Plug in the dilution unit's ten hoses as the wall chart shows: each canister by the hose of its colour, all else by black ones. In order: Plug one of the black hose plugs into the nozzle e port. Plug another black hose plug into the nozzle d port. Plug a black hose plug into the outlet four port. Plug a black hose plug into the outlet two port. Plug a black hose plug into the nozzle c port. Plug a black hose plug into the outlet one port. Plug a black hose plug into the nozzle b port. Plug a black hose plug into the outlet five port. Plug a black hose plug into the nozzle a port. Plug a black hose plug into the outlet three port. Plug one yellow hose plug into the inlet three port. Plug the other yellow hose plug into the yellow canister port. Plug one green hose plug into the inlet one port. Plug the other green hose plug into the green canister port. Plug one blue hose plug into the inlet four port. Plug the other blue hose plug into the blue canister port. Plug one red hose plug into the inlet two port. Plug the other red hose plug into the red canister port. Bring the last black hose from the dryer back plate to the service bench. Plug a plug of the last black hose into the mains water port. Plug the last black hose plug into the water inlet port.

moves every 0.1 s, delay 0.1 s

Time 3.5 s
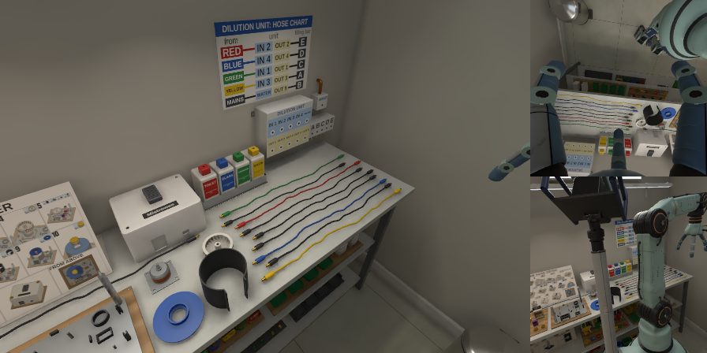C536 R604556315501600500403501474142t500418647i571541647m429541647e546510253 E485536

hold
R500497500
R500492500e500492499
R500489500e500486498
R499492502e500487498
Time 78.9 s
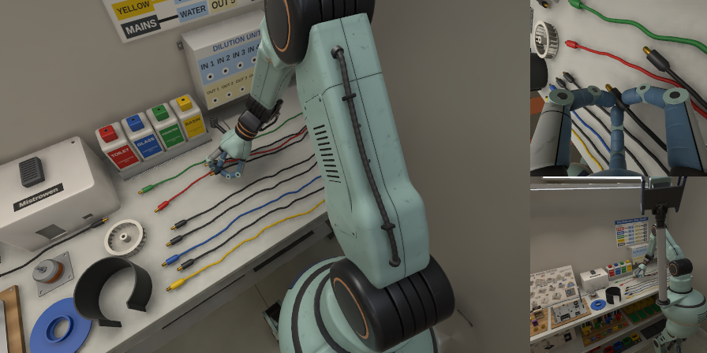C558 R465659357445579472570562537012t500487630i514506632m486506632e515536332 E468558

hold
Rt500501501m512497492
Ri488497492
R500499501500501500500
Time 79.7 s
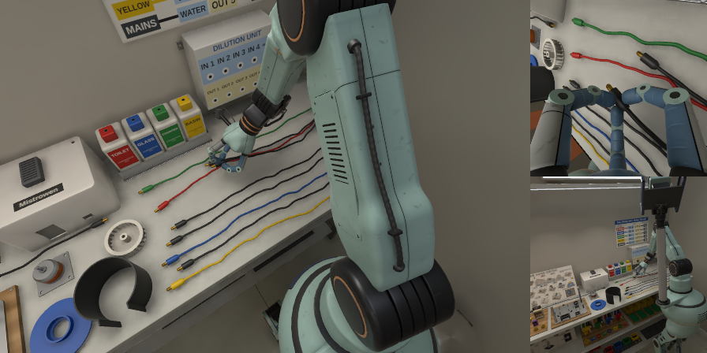C558 R467652361440578481573563526012t500487631i514506632m486506632e518532328 E468558

R521473530501523503500
R522475531501523503500
R523476532501523503500
R524478533501524503500
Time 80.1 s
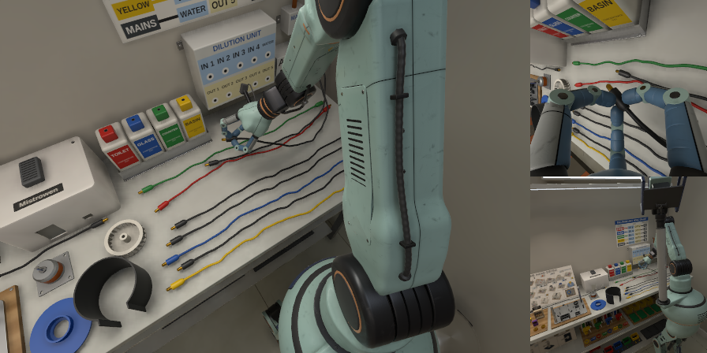C558 R477640374434575505575566501012t500487631i514506632m486506632e527523322 E468558

R524482534501523503500
R525485536501523503500
R525489537501524503500t500500501i487498491m513498491
R525493537501524502500
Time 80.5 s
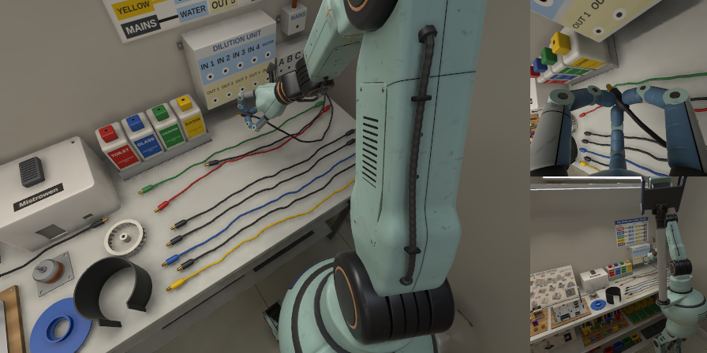C558 R488632390436571529567570476012t500487631i514506632m486506632e532520318 E468558

R524497538501523502500
R521500538501523503500
R515506540501523503500
R507513538501522502500
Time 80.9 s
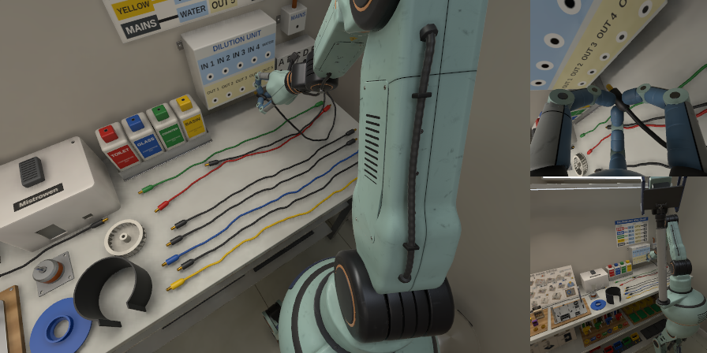C558 R498631408447568550551573455013t500487631i513506632m486506632e534521320 E468558

R499515530502518501500
R494515522502513501500
R493513515501507500500
R493510510500503500500
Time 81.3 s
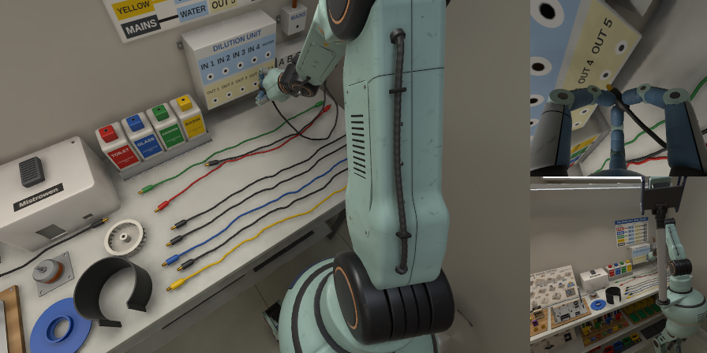C558 R498637421458566562537575445013t500487631i513506632m486506632e531527327 E468558

R495506506
hold
Rt500500501
R500500499
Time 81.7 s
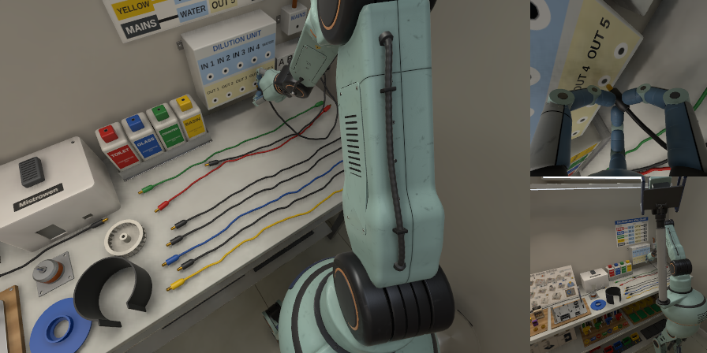C558 R496639423459566563536575444013t500487631i513506632m486506632e529530330 E468558

hold
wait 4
R499499502
R499499505
R498500506
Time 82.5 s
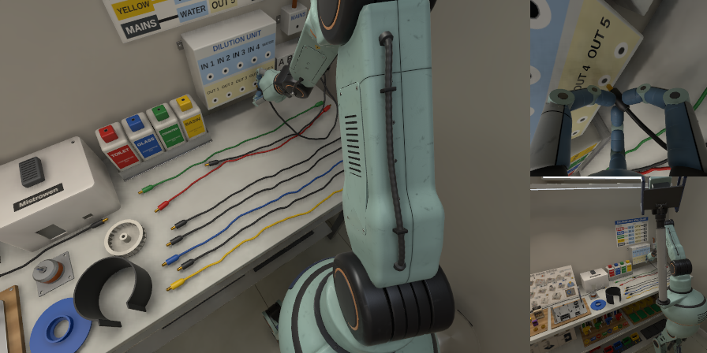C558 R496639423459566563536575445013t500487631i513506632m486506632e529530330 E468558

R497500505
R496500504503500502500
R497500504506500503500i487498490m514498490
hold
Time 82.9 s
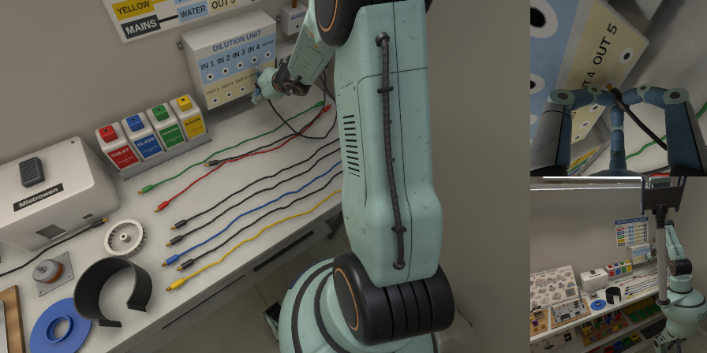C558 R495639425458564564535576446013t500487632i513506632m486506632e528531331 E468558

hold
hold
R500499501
R500499501501500501500t500501500i484496489m516496489
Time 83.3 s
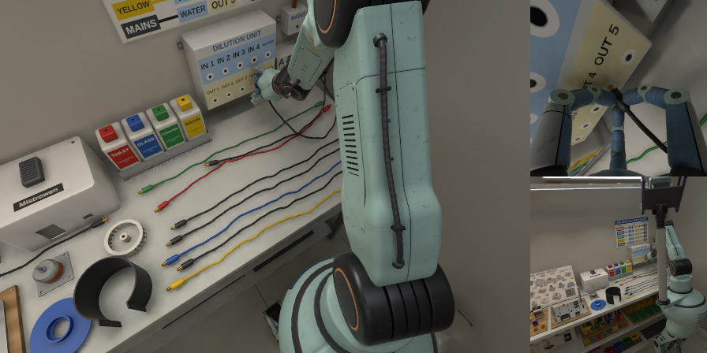C558 R495639426458562566534579448013t500487632i514507632m487507632e528532332 E468558

R499499502503500502500t500504498i482495486m518495486
R498499504505500503500t500508493i485493490m515493490
R497499505504500503500
R497500505t500506495m515492490
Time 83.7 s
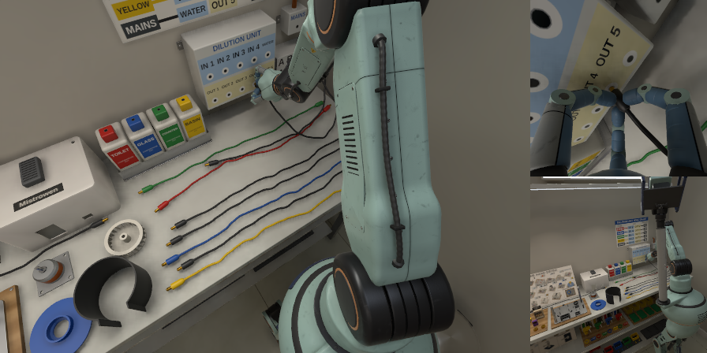C558 R494639427456558569532581452012t500489631i514507632m487507632e528533333 E468558

R497500505501500500500t500503499i484492489m515492489
R498501504t500502500m516492488
Ri484492488
Rt500501501
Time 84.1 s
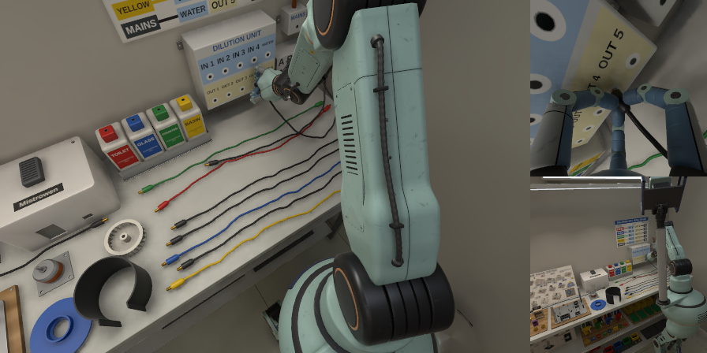C558 R494639428456557570531582453011t500491628i514507632m487507632e528533333 E468558

hold
Ri483493487
Ri487494491m512494491
Rt500500501i495498497m505498497
Rt500499500i501500500m499500500
Rt500496500i503502500m497501500
Ri503502500m497502500
hold
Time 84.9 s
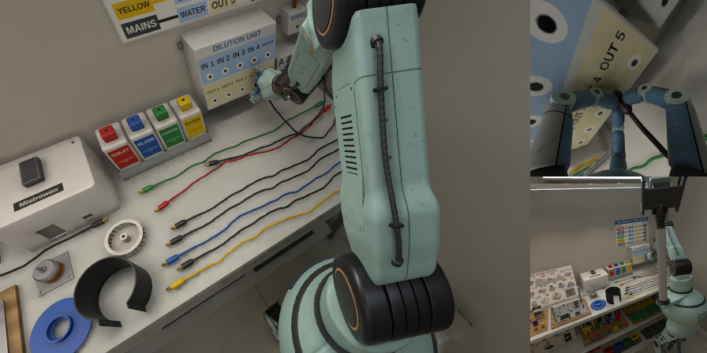C558 R494638428455556570531583453013t500490628i515507632m485507632e528533333 E468558

R500500500t500498500m499501500
hold
R499500499501500501500
R501501497506500504500
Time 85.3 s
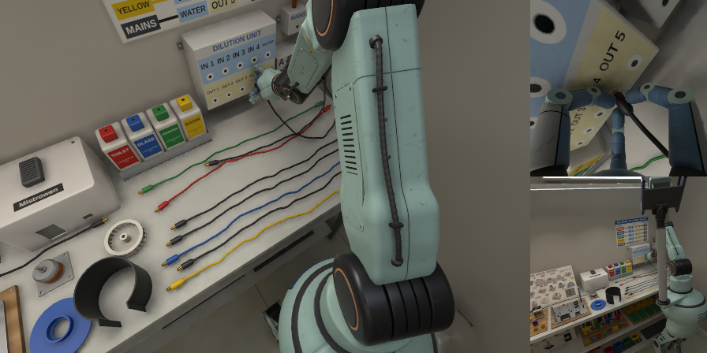C558 R493639428456556570531583453018t500487628i517508632m483509632e528534333 E468558

R503503494511500507500t500499501
R505503493514501509500t500497502
R506503492515501510500t500496503i500501500
R505502492515500510500t500496503m500501500
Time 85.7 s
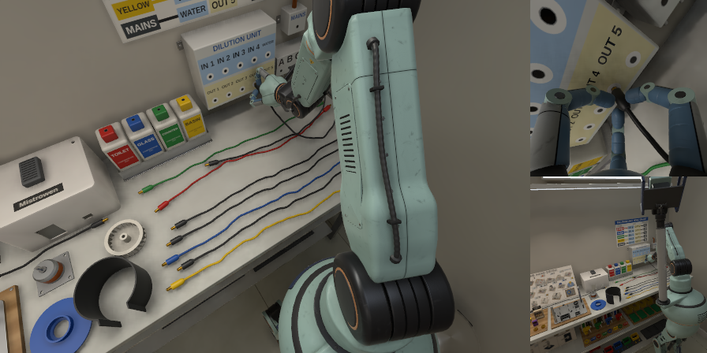C558 R494639426451542577523591465019t500486629i517509632m483509632e529537336 E468558

R504503493516500509500t500497503
R504503493516501509500
R504503493514501509500
R503501496509500506500
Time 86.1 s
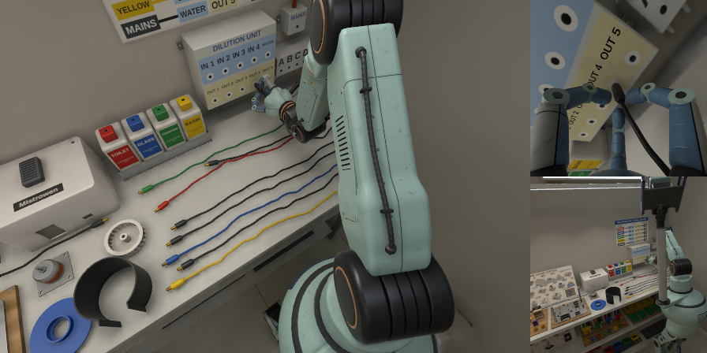C558 R496639423448516584510599487022t500481632i517509632m483510632e530547343 E468558

hold
hold
hold
Rt500505500i496498500m504498500
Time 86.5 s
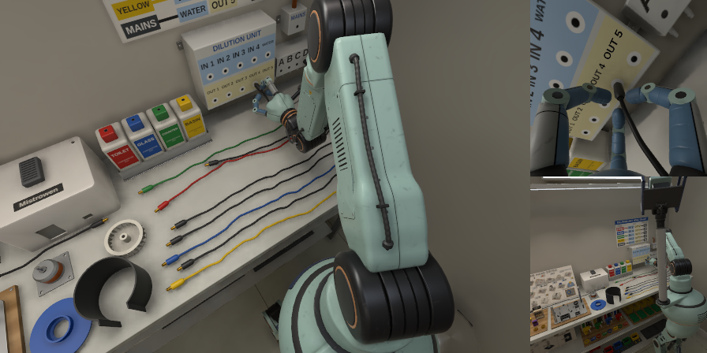C558 R497639422447507585504600495023t500481632i517509632m483510632e530551346 E468558

hold
Rt500505500
Rt500504500i496498500m504498500
Rt500504500i496498500m504498500
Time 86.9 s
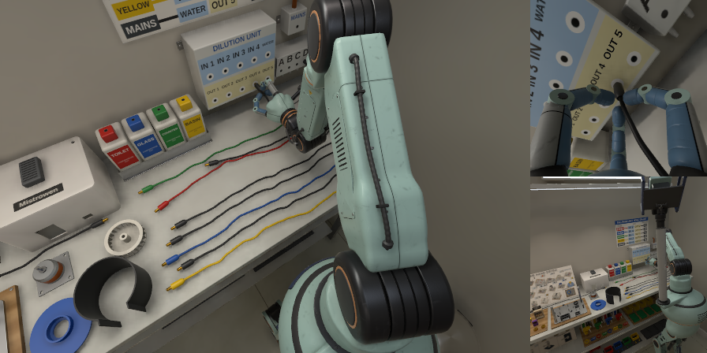C558 R497639422447507585504600495014t500486632i513508632m487508632e530551346 E468558

Rt500504500m504497500
Rt500504500i496498500m504497500
Rt500504500i496498500m504497500
Rt500505500i496498500m504497500
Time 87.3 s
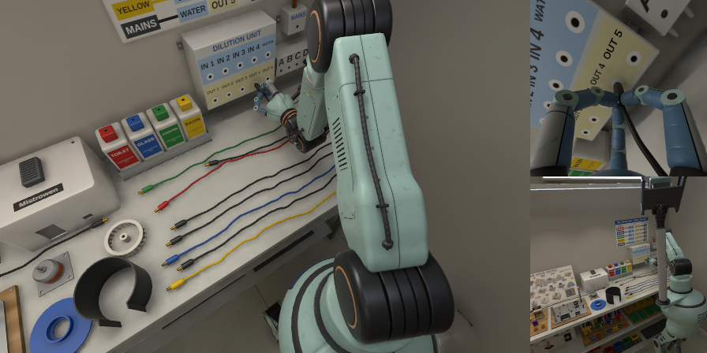C558 R497639422447507585504600495005t500491633i510505633m490506633e530551346 E468558

Rt500505500i495498500m505497500
R499500501t500505500i494498499m501500499
R498500503t500506500i498500499
R496500505t500503498i495498497m505497497
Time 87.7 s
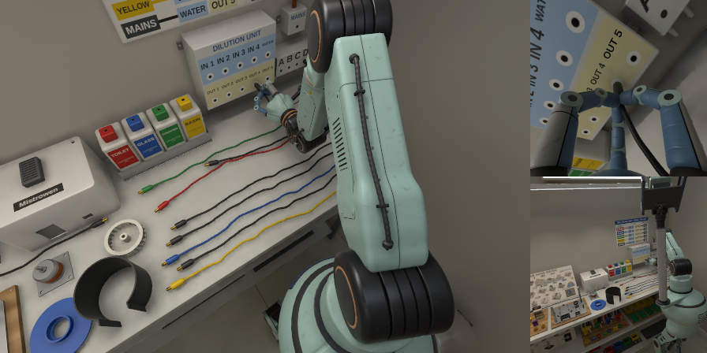C558 R497639422447507585504600495002t500496634i509505634m490506634e530551346 E468558

R495500507t500505495i491495493m510494493
R494500508t500507493i487491490m514491490
R494500510i486492490
R493500511
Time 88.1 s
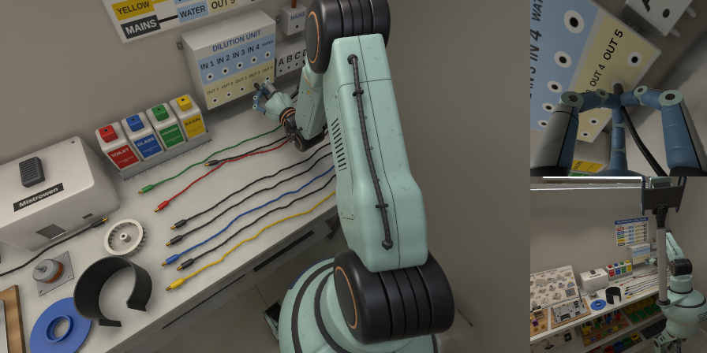C558 R496639424447507585504600494000t500496632i509505632m492505632e529552347 E468558

R492500512
R491500513i487492492
R491501512
R491500514
